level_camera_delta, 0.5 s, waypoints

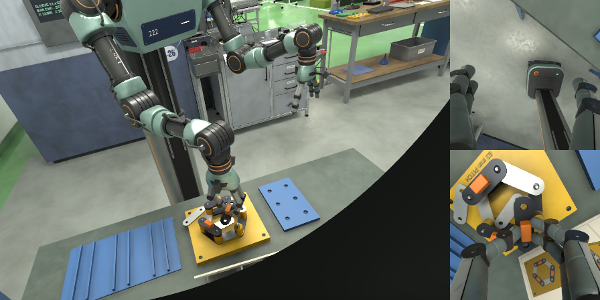R -69 565 511, 0 100 0, 95 0 -32, 10, tips 0 -12 144, 12 15 147, -12 15 147. L 241 471 917, 0 100 0, -67 0 -74, 126, tips 0 75 145, 12 -74 147, -12 -74 147. Base. Camera 680, -8 58 81, 99 14 0

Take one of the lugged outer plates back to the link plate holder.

R370508444500568500490t500524486i500480490m500477489 L499499499500500500500
